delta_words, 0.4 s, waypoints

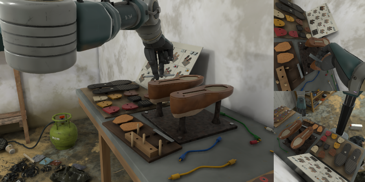R 66 187 722, 17 98 0, 31 -5 95, 9, tips 15 34 124, 24 58 126, 7 58 126, -10 42 58, -21 41 53. Base. Camera 1226, 0 32 95, 100 0 0

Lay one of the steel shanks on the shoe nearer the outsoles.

R right 30 up 8 away 91 ccw 29 tipright 5 close 9t501507498i500497499m500496498r500500500l500499501 B500500500
